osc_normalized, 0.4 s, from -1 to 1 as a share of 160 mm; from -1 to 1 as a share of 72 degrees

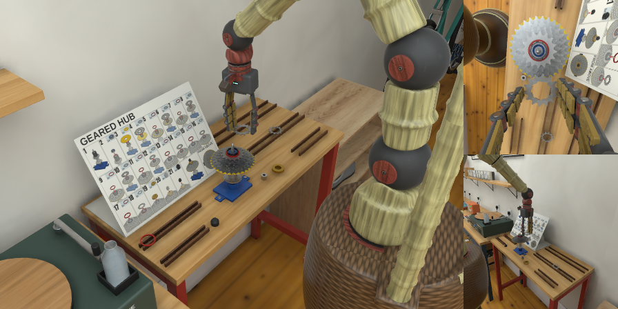R 478 -198 198, -5 -1 -100, 100 -8 -5, 59. Base. Camera 55 821 919, 33 -73 -60, -91 -41 -1

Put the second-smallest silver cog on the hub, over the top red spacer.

[0.009, 0.330, 0.110, 0.002, 0.013, -0.014, 0.29, 0.000, 0.000, 0.000]
